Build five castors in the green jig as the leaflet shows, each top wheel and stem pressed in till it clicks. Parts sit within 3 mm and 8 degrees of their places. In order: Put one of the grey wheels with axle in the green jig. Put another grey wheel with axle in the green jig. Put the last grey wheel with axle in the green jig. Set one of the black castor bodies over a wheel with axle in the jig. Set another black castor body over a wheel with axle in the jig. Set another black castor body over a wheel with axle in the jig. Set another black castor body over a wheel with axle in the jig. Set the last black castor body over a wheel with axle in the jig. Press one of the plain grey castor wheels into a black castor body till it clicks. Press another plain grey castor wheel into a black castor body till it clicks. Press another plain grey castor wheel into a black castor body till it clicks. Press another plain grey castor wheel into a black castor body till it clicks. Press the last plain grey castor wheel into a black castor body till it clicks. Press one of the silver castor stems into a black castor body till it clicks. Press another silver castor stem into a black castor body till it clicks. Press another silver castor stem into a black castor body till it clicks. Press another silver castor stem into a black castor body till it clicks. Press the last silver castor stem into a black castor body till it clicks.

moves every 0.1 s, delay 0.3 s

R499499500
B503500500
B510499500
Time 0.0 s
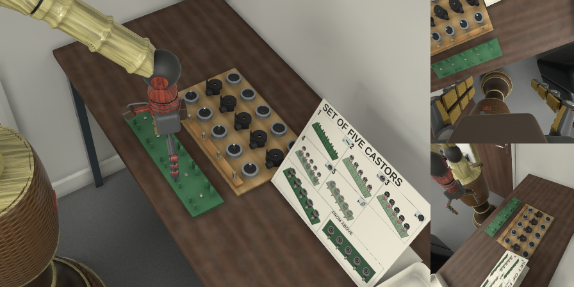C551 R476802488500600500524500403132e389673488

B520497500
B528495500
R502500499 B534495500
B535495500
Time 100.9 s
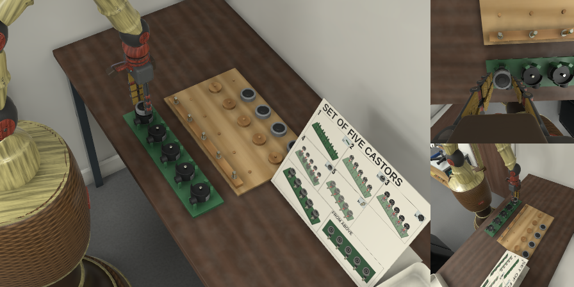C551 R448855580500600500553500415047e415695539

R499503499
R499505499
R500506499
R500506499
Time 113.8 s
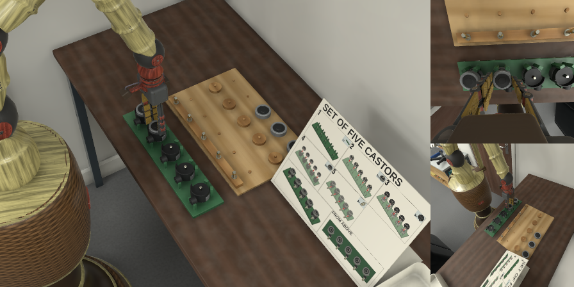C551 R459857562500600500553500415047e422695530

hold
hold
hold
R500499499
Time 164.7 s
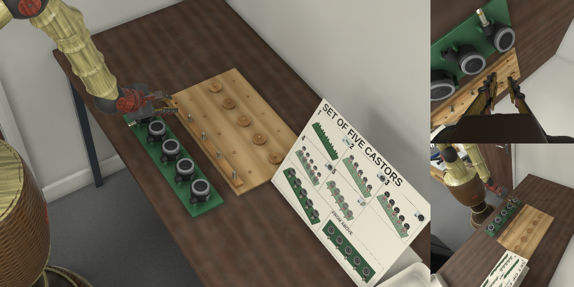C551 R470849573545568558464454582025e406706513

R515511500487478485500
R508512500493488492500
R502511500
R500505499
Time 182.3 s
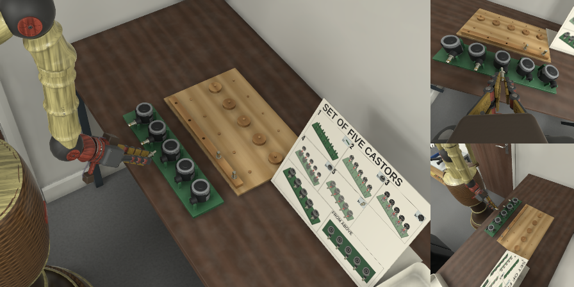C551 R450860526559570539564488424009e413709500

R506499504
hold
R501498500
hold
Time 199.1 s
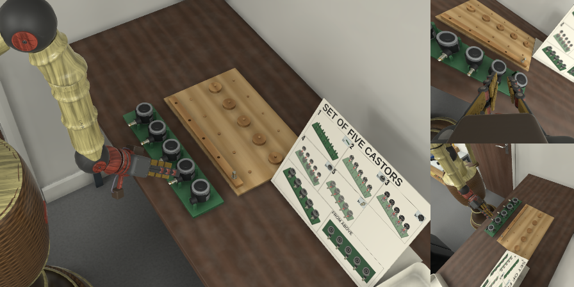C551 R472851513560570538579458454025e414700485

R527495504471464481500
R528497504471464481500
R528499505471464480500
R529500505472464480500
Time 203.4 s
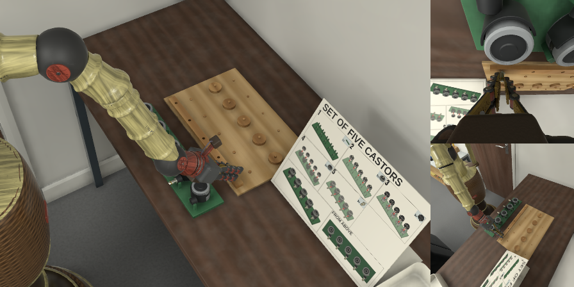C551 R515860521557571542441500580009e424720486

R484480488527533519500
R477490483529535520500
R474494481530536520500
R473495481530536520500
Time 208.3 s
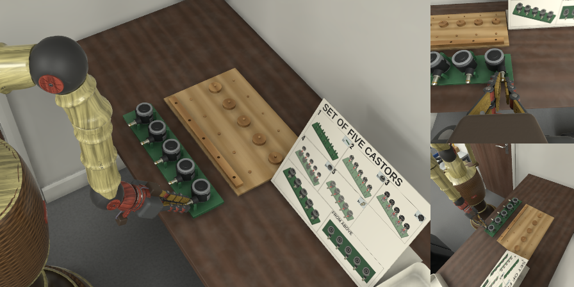C551 R480865495560571537552500415009e429713470

hold
hold
R504498503
R501498501
R498498500
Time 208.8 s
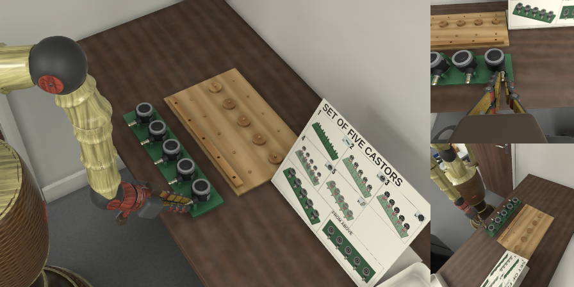C551 R480865495560571536552500415009e429712470

R496498499
R496498499
hold
R498498499
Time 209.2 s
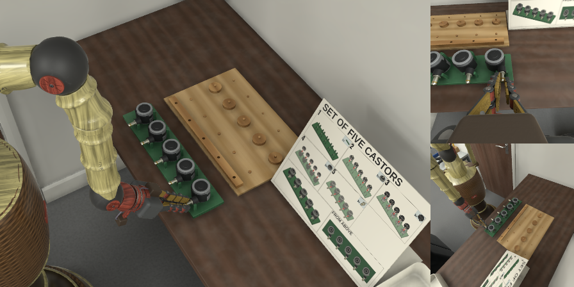C551 R480865494561571537552500415009e429713469

hold
hold
hold
R500498501
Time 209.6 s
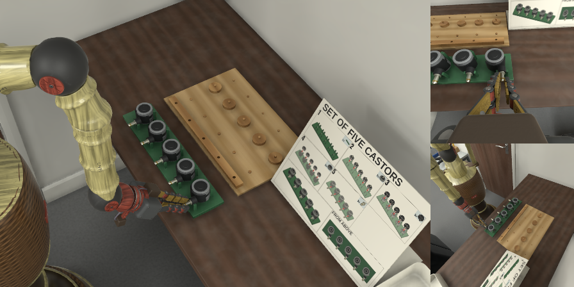C551 R480865494561570537552500415009e429713469

R501499501500500500510
R501499501
hold
hold
hold
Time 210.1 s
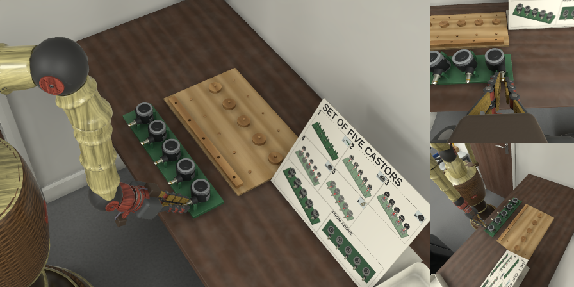C551 R480865494560571537552500415009e429713469

hold
R499498500
hold
hold
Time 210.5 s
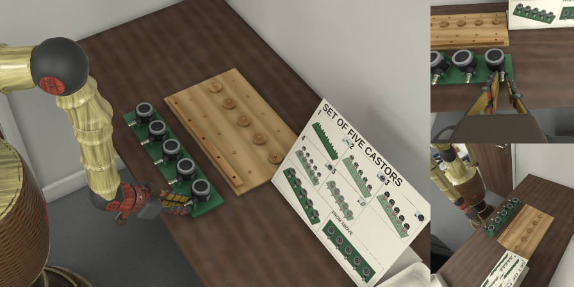C551 R480865494561570537552500415019e429713469

R498494499e493499501
R496488498e489493501
R492479496
R490469495500500500540
R488461493500500500540
R487455492500500500540
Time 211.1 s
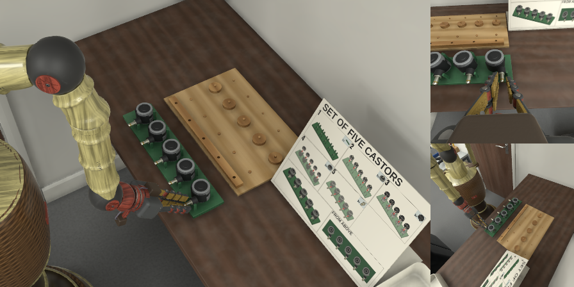C551 R479863494561570537552500415019e424709469

R487456492500500500540
R489463493500500500537
R493474495
R496484497
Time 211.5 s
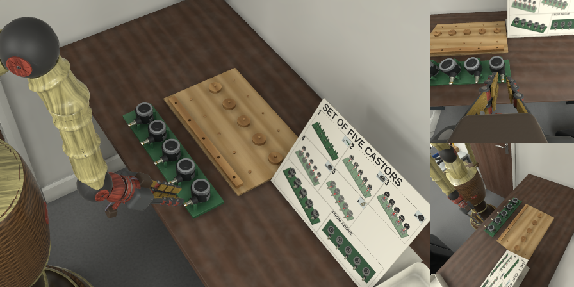C551 R474847491561570537552500415027e411694468

R497493499
hold
R499498500
hold
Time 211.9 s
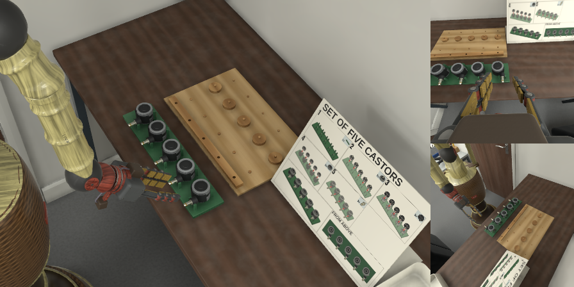C551 R472838489561570537552499415057e405688468

hold
hold
hold
hold
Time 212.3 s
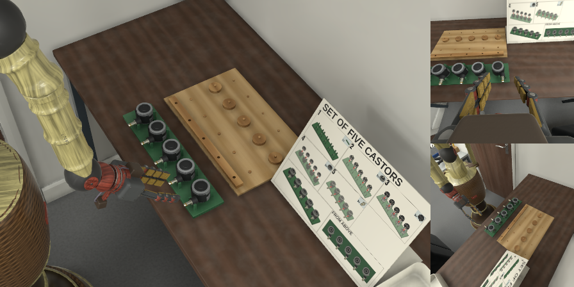C551 R472838489561571537552500415060e405688468

hold
hold
hold
hold
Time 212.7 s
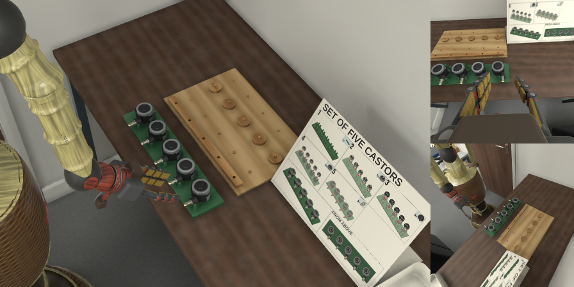C551 R472838489561571537552500415060e405688468

done
